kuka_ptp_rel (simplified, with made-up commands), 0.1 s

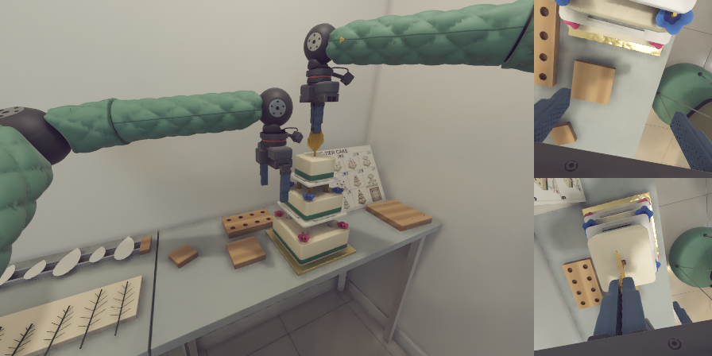R joints 133 30 -107 89 -55 97 -63, 753 -90 400, 1 -2 -100, -87 -49 0, 2. L joints 114 33 -91 110 113 -95 17, 654 28 251, 0 0 -100, -87 -48 0, 110. Torso joints 468. Base. Head 4 20. Camera 155 7 467, 93 7 -35, 8 -100 0

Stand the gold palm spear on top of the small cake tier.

R: PTP_REL {A1 0.01, A2 0.01, A3 0.01, A4 0.00, A5 0.04, A6 0.06, A7 0.00}
R: GRIP(30.2)
